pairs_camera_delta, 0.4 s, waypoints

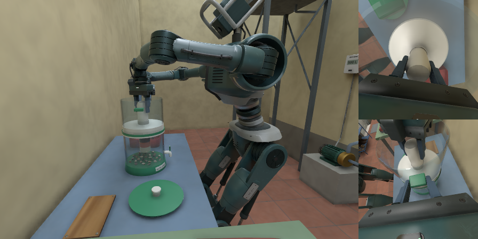R -190 -96 951, 8 80 -60, -100 4 -8, 40. L -178 -47 839, 2 97 23, -88 -9 47, 52. Base. Camera 441, -2 -97 -23

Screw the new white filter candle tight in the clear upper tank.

R: position x=+0 y=+0 z=-1 rotation rx=+0.0 ry=+0.1 rz=+0.0 grip=-10 | L: position x=+0 y=+0 z=+0 rotation rx=+0.4 ry=+16.1 rz=+3.8 grip=-10
